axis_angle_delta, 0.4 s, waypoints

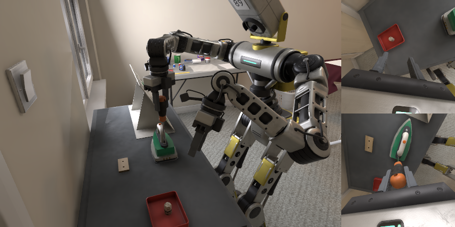R 515 3 242, 0 0 -100, -93 -36 0, 32. L 507 240 193, 41 2 -91, -69 -65 -32, 54. Base. Camera 783 717 574, -35 -83 -43, -91 41 -4

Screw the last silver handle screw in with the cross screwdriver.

right position: -0.2 0.0 -0.1; rotation: 0.00 0.00 -1.00 39.5; gripper: 0.0
left position: 0.0 0.0 0.0
base: 0.0 0.0 0.0
